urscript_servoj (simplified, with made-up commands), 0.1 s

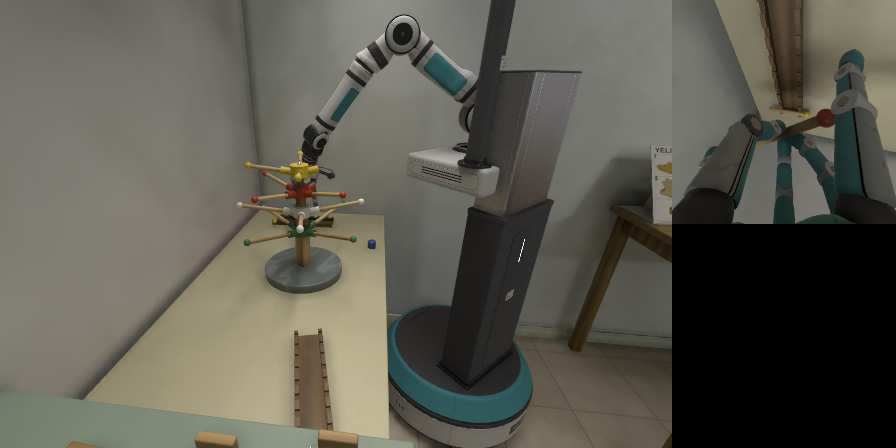R joints -48 43 100 -52 25 14, 542 407 172, 47 1 -88, 15 98 9, 7, tips 0 -11 145, 94 -31 143, 6 10 146, -6 10 145, -92 -30 144. Torso joints 700. Base. Camera -560 1008 576, 75 -52 -41, -57 -82 0
servoj([-0.8352, 0.7533, 1.7527, -0.9159, 0.4410, 0.2395])
rq_move(244)
set_thumb([0.000, -0.011, 0.145])
set_index([0.094, -0.031, 0.143])
set_middle([0.006, 0.010, 0.146])
set_ring([-0.006, 0.010, 0.145])
set_little([-0.092, -0.030, 0.144])
set_torso([0.700])
set_base([0.000, 0.000, 0.0000])

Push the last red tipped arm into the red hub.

servoj([-0.9177, 0.6019, 1.9042, -1.2282, 0.4929, 0.2721])
rq_move(226)
set_thumb([0.000, 0.018, 0.121])
set_index([0.099, -0.033, 0.140])
set_middle([-0.009, -0.013, 0.125])
set_ring([0.008, -0.014, 0.125])
set_little([-0.090, -0.030, 0.145])
set_base([0.000, 0.000, -0.0001])
